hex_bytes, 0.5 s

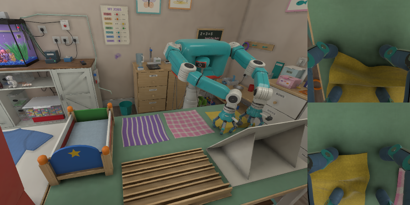R 423 538 643, -1 100 0, -86 0 51, 70, tips 0 -42 123, 42 0 123, 0 42 123, -39 0 123. L 607 537 687, 0 100 -1, -51 -1 -86, 70, tips 0 42 123, 42 0 123, 0 -41 124, -42 0 123. Base. Camera 546, 1 50 87, 100 -3 0

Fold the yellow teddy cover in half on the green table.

76687E63680080080094380089F7FD7658007FD80076280083680080178676A64780080080092D80075E8027638007FF8008A27F7895800800800800800
